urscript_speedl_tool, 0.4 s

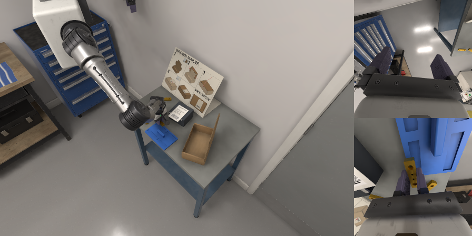R -121 1056 787, 0 100 0, -71 0 -70, 18. L -320 675 1480, 0 100 0, 39 0 -92, 94. Base. Camera 1949, -1 79 61, 100 1 0

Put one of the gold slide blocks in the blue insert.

speedl(in_tool([0.038, 0.020, 0.018, 0.00, 0.00, 0.03]), a=5) # right
rq_move(228) # right
speedl(in_tool([0.000, 0.000, 0.000, 0.00, 0.00, 0.00]), a=5) # left
rq_move(0) # left
set_base([0.000, 0.000, 0.000])
